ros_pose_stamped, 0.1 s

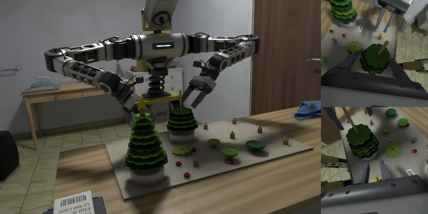R 404 -186 126, 19 68 -71, 97 -26 0, 29. L 413 -33 163, 1 -71 -71, -100 -2 0, 91. Base. Camera 1219 -460 377, -91 35 -24, 37 93 -6
right_pose: {position: {x: 0.4036, y: -0.1859, z: 0.1258}, orientation: {x: -0.733, y: -0.562, z: -0.305, w: 0.232}}
right_gripper: {position: 0.0286}
left_pose: {position: {x: 0.4128, y: -0.0328, z: 0.1634}, orientation: {x: 0.657, y: -0.649, z: 0.275, w: 0.268}}
left_gripper: {position: 0.0908}
base: {forward: 0.0000, left: 0.0000, turn_left: 0.000}

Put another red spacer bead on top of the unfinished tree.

right_pose: {position: {x: 0.4036, y: -0.1859, z: 0.1258}, orientation: {x: -0.733, y: -0.561, z: -0.305, w: 0.232}}
left_pose: {position: {x: 0.4583, y: -0.0354, z: 0.1721}, orientation: {x: 0.693, y: -0.601, z: 0.304, w: 0.258}}
left_gripper: {position: 0.0508}
